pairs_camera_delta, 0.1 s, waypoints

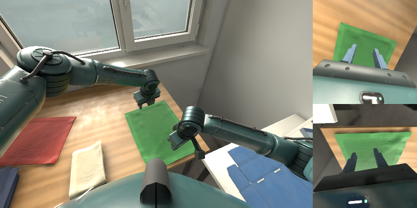R 94 163 560, -5 57 82, -82 44 -36, 50. L -55 2 688, -14 44 89, 86 -39 33, 50. Base. Head 0 46. Camera 1351, 0 -70 -72

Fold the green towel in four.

R: position x=-22 y=+11 z=+12 rotation rx=-2.0 ry=+4.8 rz=+7.6 | L: position x=+16 y=+5 z=+43 rotation rx=-0.6 ry=+1.9 rz=+4.2 | base forward=+0 left=+0 turn_left=+0.0 | head pan=+0.0 tilt=-0.6
